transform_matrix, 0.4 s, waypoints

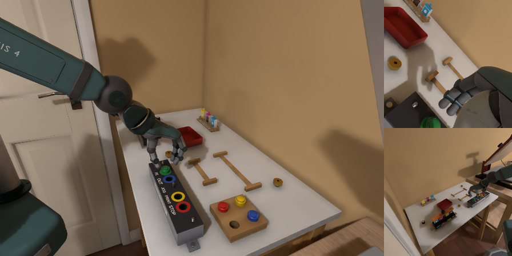R 261 426 933, 0 0 -100, 46 89 0, 33, tips 15 23 124, 24 70 126, 6 70 125. Base. Camera 570 48 1263, -47 77 -43, 85 52 0
matrix: -0.889 0.457 0.000 0.261 0.457 0.889 0.000 0.426 0.000 0.000 -1.000 0.933; gripper: 0.033; thumb: 0.015 0.023 0.124; index: 0.024 0.070 0.126; middle: 0.006 0.070 0.125
base: 0.000 0.000 0.000

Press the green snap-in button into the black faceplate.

matrix: -0.889 0.459 0.001 0.274 0.459 0.889 -0.004 0.443 -0.002 -0.003 -1.000 0.923; gripper: 0.031; thumb: 0.016 0.023 0.124; middle: 0.006 0.071 0.125
